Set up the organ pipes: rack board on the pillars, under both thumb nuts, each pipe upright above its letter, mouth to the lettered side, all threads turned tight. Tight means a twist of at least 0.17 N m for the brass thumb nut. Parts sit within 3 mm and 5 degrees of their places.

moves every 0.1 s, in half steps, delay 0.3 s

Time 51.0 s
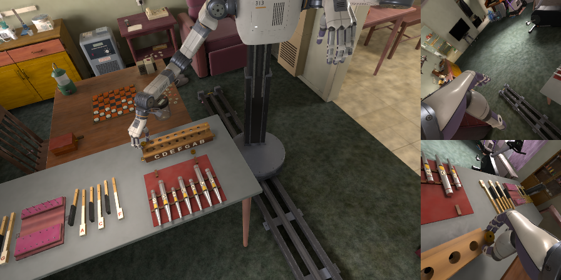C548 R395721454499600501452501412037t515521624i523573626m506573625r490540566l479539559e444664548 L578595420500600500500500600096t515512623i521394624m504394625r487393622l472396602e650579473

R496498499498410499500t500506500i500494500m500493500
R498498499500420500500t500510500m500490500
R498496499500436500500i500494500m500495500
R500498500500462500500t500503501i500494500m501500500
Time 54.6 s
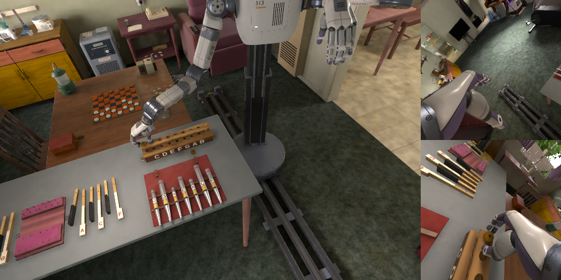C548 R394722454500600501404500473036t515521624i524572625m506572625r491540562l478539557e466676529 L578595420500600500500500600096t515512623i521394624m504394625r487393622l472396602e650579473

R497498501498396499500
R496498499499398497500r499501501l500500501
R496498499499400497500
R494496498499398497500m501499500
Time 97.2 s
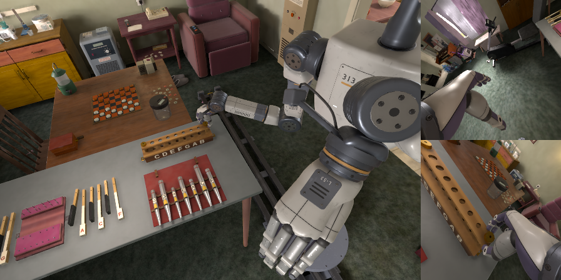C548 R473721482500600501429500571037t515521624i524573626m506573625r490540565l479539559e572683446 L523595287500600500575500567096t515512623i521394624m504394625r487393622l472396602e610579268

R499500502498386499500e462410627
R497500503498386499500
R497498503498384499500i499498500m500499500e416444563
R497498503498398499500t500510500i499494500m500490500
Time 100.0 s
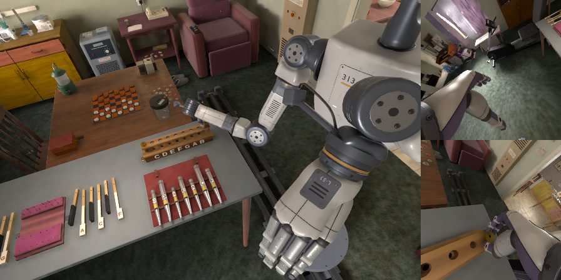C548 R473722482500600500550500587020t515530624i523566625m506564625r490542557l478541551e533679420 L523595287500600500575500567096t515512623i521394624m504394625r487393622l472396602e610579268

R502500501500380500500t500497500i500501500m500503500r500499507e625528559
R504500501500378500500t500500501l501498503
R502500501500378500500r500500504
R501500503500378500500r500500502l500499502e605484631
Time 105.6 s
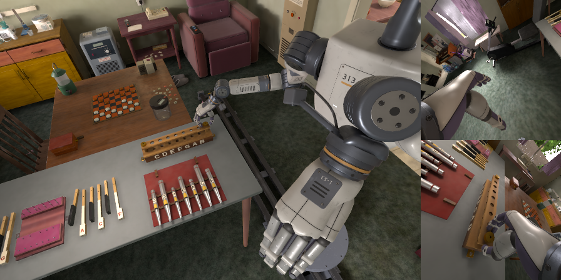C548 R473722482500600501402500478037t515521624i524572625m506573625r490541566l478539559e577662487 L523595287500600500575500567096t515512623i521394624m504394625r487393622l472396602e610579268

R497498501498424499500t501513498i499494499m500494498r500500499l501500499
R497498501498468499500t502528491i498487496m499487495r500500497l501500497
R500498500500518500500t505540481i497480493m499481491
R501498498500564500500t504540480i498480493m499482492r500500497
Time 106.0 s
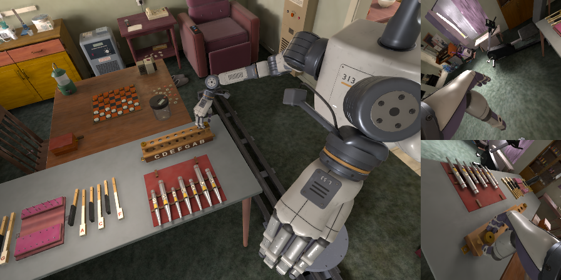C548 R473722482500600501439501421032t515523624i524570625m506570625r490541566l478539559e563652497 L523595287500600500575500567096t515512623i521394624m504394625r487393622l472396602e610579268

R501498496500592500500t504538481r500500497l501500498e582538468
R501498496501604503500i497479492m500484493l501501498e584554447
R500498496501608503500m500483493r500500497l500501498e575564431
R500498496501608503500r500500497l500500498
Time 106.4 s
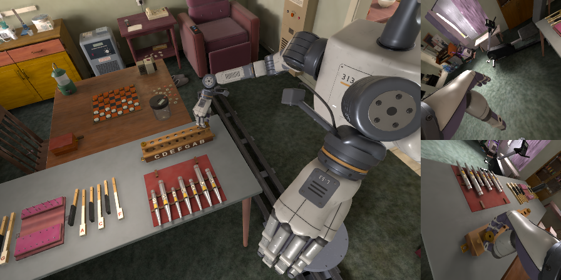C548 R473722483501600500437501422018t516531623i524565624m505563623r490540563l479539556e563652496 L523595287500600500575500567096t515512623i521394624m504394625r487393622l472396602e610579268

R499500497499608502500t506537482i497480493m500483493l500500498
R497498497499608502500t506535483i497481493m500484493r500501497l500501498
R497498497500614500500t506533485i498482494m500485494
R497500497502620501500t505531486i498484494m499486494l500501499
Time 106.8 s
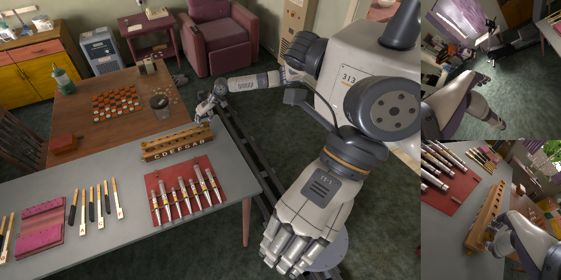C548 R473722482500600500402501482018t514531623i524564624m505563624r490540560l479540554e577664484 L523595287500600500575500567096t515512623i521394624m504394625r487393622l472396602e610579268

R497500497502624501500t505530487m499487494r499501499l500501499e430558341
R497500497502622501500t504529488i497485495m499488495
R494500498502622501500t504527489i497486495r499501499
R496500499502624501500m500489495r500501499e379502398
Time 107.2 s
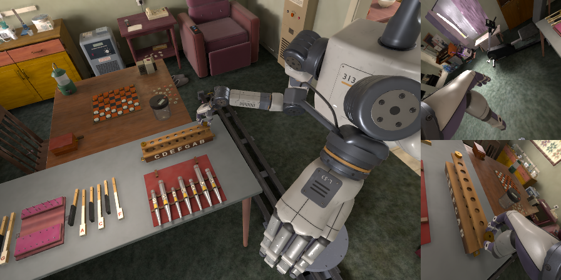C548 R473722482500600500417500555018t515531623i524564625m506563624r491541557l479541552e575680456 L523595287500600500575500567096t515512623i521394624m504394625r487393622l472396602e610579268

R496500499500624500500
R496500500501622498500t503522492i498488496m500491496
R496498500501604498500t501509498i499495499m500496499
R496498500503574499500t500499500i500501500m500501500
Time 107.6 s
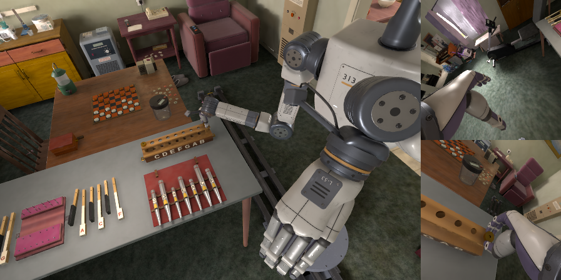C548 R473722482499600500485500599018t515531623i524565625m506563624r490542556l478542551e556685431 L523595287500600500575500567096t515512623i521394624m504394625r487393622l472396602e610579268

R498498499502524501500t500497500i500503500m500502500
R500500500502474501500t500496500i500505500m500504500
R502500501502428501500t500491500i500507500m500507500r500499502l500499501e581526524
R502500501500398500500t500493501i500505500m500508501r500498506l501498505
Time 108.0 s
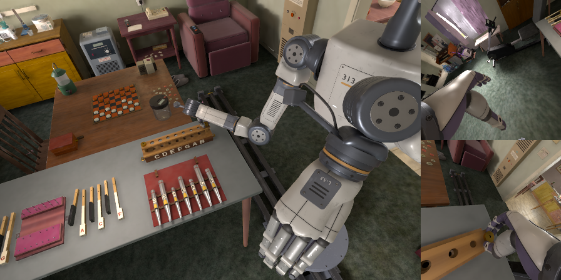C548 R472722482500600500551500586021t515530624i524566625m506565624r490543556l478542551e534680423 L523595287500600500575500567096t515512623i521394624m504394625r487393622l472396602e610579268

R504500501500382500500i500502500m500505501r500499505l500499504
R503500503500378500500m500500501r500499503l500499503
R503498503502380501500r500499505l501498503e617500601
R501498503499378502500r500499505l501498503
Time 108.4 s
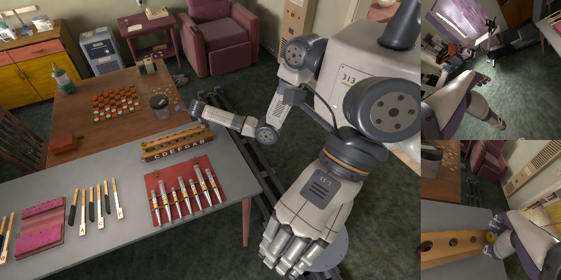C548 R472722482500600500525500597032t515524624i524572625m506571624r490542557l478541552e546683426 L523595287500600500575500567096t515512623i521394624m504394625r487393622l472396602e610579268

R501498503499378502500
R501498503499378502500
R501500503499384502500l500501501
R500500504497388501500
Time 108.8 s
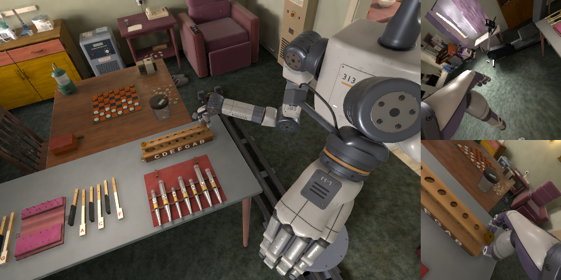C548 R473722482501600501437500578037t515521624i524572625m506572625r490540564l479538557e569684444 L523595287500600500575500567096t515512623i521394624m504394625r487393622l472396602e610579268

R499498504497390501500
R499498504498392499500l500500501e460398626
R499500504498394499500
R497500501498392499500
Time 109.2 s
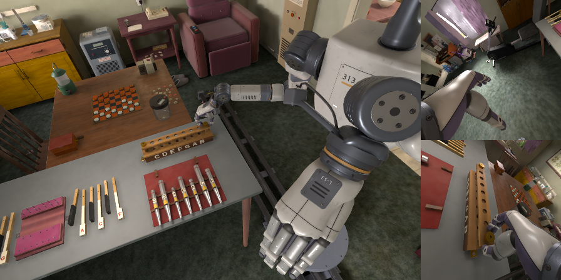C548 R473722482500600501400500508036t515521624i524572625m506572625r490540566l479539559e579670476 L523595287500600500575500567096t515512623i521394624m504394625r487393622l472396602e610579268

R497500501497398501500t500508500i500493500m500495500
R496498500497412501500t500510500i500490500
R497498501500434500500t500505500m500495500
R497498501500466500500t500504500i500496500m500495500
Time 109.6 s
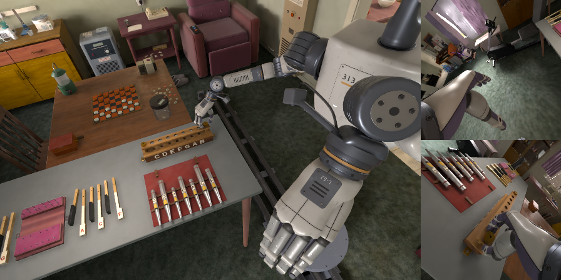C548 R473722482501600501421501439036t515521624i524572625m506572625r490540566l479539560e569653496 L523595287500600500575500567096t515512623i521394624m504394625r487393622l472396602e610579268

R500498500500488500500t500503499i500499500m500499500
R500500500t502521493i499491497m500492496r500501498l500501498
Rt504535485i497483494m499485493r500500497l501500497
Rt503531487i497484494m499486494l501501497
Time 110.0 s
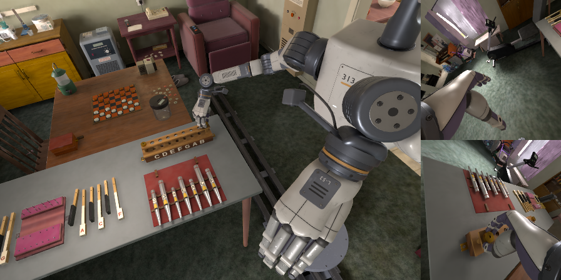C548 R473722482500600500457500410023t515527625i524565625m506566625r490540566l479539560e557650497 L523595287500600500575500567096t515512623i521394624m504394625r487393622l472396602e610579268

Rr500500497l501501497
R498498499500508500500t503535484i498481493m500484493r500500497
R498498499500528500500t504537482i498480492m500483492l500500498
R498500499500554500500t503535484i497481493r500500497l500500498
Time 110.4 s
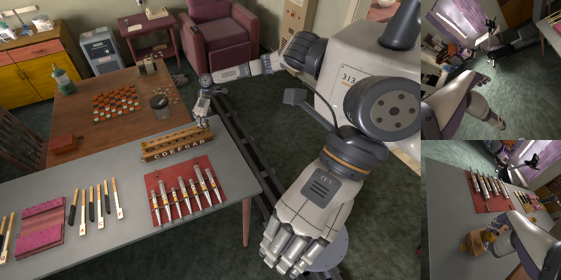C548 R473722483500600500458500409018t516531624i523564625m505564624r490540563l479539557e557650497 L523595287500600500575500567096t515512623i521394624m504394625r487393622l472396602e610579268

R498500499501582503500t503533486i496484494m500485494l500500498e573524484
R501500498501600503500t502528489i497486495m500488495r500501497l500501498e585544461
R500500500499606502500t501526490i498487496m500489496l500501498e578556445
R498500499500606500500t501522492i499488496m500490496r500501498e562566426
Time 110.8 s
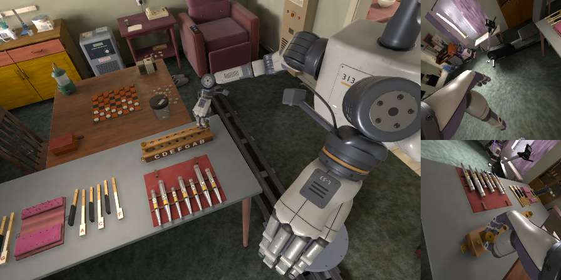C548 R473722482501600500442501418018t516531624i525563625m505564624r490540560l479540554e561651497 L523595287500600500575500567096t515512623i521394624m504394625r487393622l472396602e610579268

R498500499500606500500t502520493i498490497m500491496l500501498
R498500499500610500500t502519494m500491497r499501499
R498500499500612500500t502518494i498491497m500492497
R498500499502616501500t502520494i499490497m500491497r499501499e468584345
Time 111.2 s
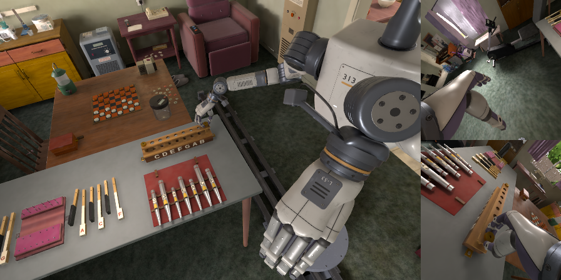C548 R473722482500600500403500474018t515530624i524563625m506564625r490541558l478541552e576661487 L523595287500600500575500567096t515512623i521394624m504394625r487393622l472396602e610579268

R498500499503620499500t502522492i499489496m500491496r500502499
R498500499501622498500t502524491i498488496m500489495
R498500499501622498500e400526369
R498500499501622498500t503525491
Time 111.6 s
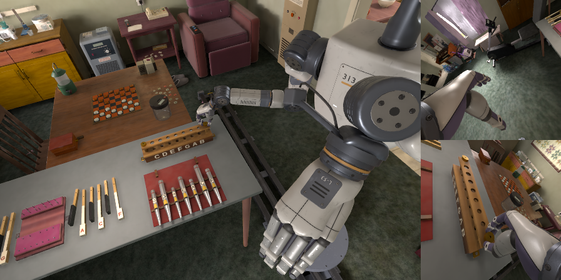C548 R473722482499600500412500548019t515530624i524563625m506564625r490542556l478542551e577678460 L523595287500600500575500567096t515512623i521394624m504394625r487393622l472396602e610579268

R500500500501622498500t504526490i498487496m499488495
R500500500501622498500t504527490m499487495e369478434
R498500499501610498500t502514496i499493498m500493498
R498500499499586497500t499500500i499500500m501500500
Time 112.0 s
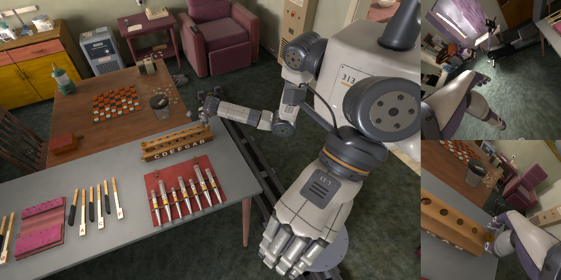C548 R472722482499600500477500597019t514530624i524563625m506565625r490543556l478542550e558685434 L523595287500600500575500567096t515512623i521394624m504394625r487393622l472396602e610579268

R501500498t500497500i500502500m501502500
R501500498499492497500t500496500i500504500m500504500
R503500499501442498500t501492500i500507500m500507500r500499502l500499501
R503500499500406500500i499508500m499508500r500498505l501498505e601530532
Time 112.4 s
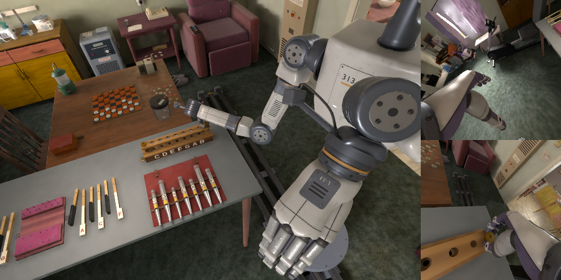C548 R472722482499600501549500587020t514530624i524564625m506566625r490543556l478542550e536680424 L523595287500600500575500567096t515512623i521394624m504394625r487393622l472396602e610579268

R503500499500386500500i499505500m500503500r500499504l500499504
R502500501500380500500i500502500r500498506l501498504
R501500503500378500500r500499505l500499504e620504593
R501500503500378500500m500499500l501499504
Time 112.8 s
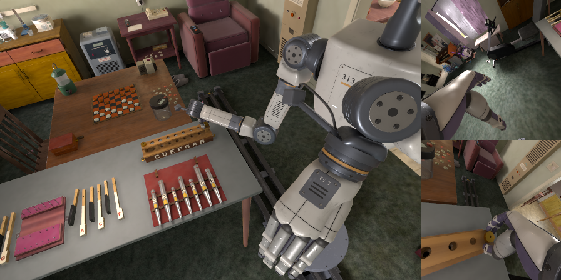C548 R472722482500600501523499597034t514523624i524571625m507572625r490542558l478541552e544683426 L523595287500600500575500567096t515512623i521394624m504394625r487393622l472396602e610579268

R501500503500378500500l500500503
R502500501497378501500i500499500r500500502
R502500501497380501500l500500501
R499500502497386501500
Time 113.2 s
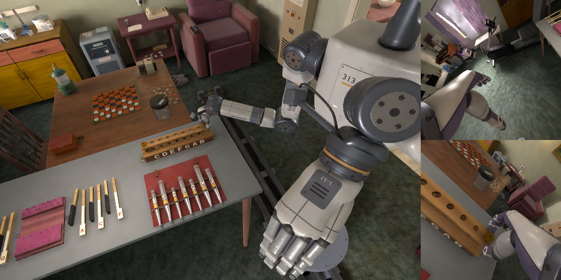C548 R473722482501600501444499583037t514521624i524573626m507573625r490541564l478539558e567684443 L523595287500600500575500567096t515512623i521394624m504394625r487393622l472396602e610579268

R499500502498390499500
R499500502498394499500
R500502504498396499500e449406606
R499502504498398499500
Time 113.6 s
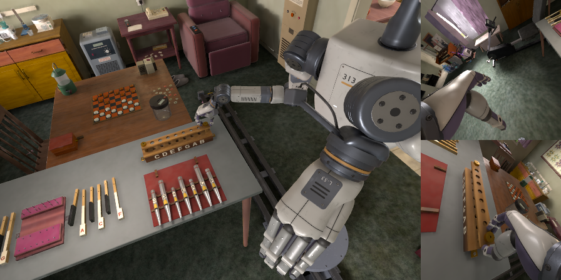C548 R473722482500600501401500515037t515521624i524572625m506572625r490541566l478539559e579671474 L523595287500600500575500567096t515512623i521394624m504394625r487393622l472396602e610579268

R497502501498396499500t500501500i500498500m500499500e423466531
R497500501498404499500t500511500i500495500m500490500
R497500501498420499500i500495500m500493500
R497500501498464499500t500504500i500495500
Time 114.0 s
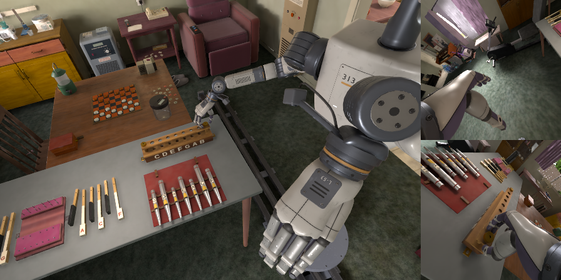C548 R473722482500600501415501447037t515521624i524572625m506572625r490541566l478539559e571653495 L523595287500600500575500567096t515512623i521394624m504394625r487393622l472396602e610579268

R500500500500512500500i500495500
R501500498500558500500i500495500
R503500499500586500500t502518495i499493498m499492497r500500499l501500499e574526482
R502500501500600500500t504534487i498486495m499484493r500500497l501500497e581542464
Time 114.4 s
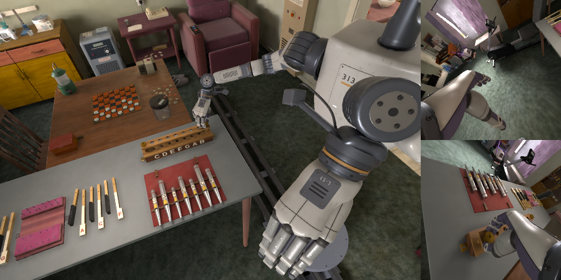C548 R473722483500600500453500412024t515528625i524568625m507566625r490541566l478539559e558650497 L523595287500600500575500567096t515512623i521394624m504394625r487393622l472396602e610579268

R500502500500604500500t506543478i497480491m499478489
R498500499499602502500t505540480r500500497e558566426
R498500499501604503500t505539481r500500497l501500497
R499500497502610501500t504535483i497483494m497479491
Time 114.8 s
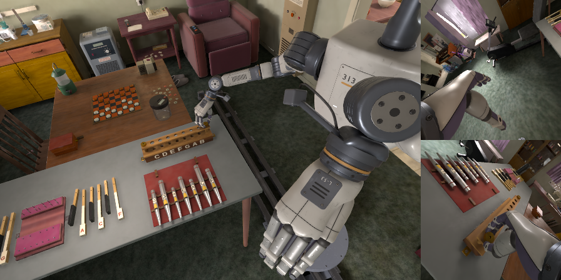C548 R473722482500600500416501446019t515531624i524564625m506565625r490541565l479539558e571655494 L523595287500600500575500567096t515512623i521394624m504394625r487393622l472396602e610579268

R498500499500614500500t504532486i497486495m496482493r500500497e492592354
R498500499500618500500t503527489i497489496m497484494r500500497l500500498
R498500499500620500500t502521492i498492497m498487495l500500498
R498500499501622498500t501512496i499495498m500492497r500501497l500500498e413546353
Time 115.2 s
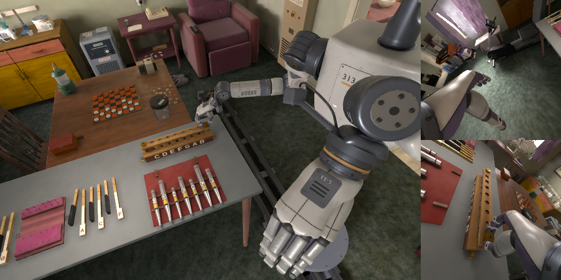C548 R473722482500600500401500515018t515531624i524563625m509565625r490540561l479539555e579670475 L523595287500600500575500567096t515512623i521394624m504394625r487393622l472396602e610579268

R498500499501624498500l500501498
R498502499501622498500t501516495i499493498m500490496r500501498
R498500499501620498500t502524492i498489497m500486495r499501499e378492418
R498500499501620498500t502528490i498487496m500485494l500501500
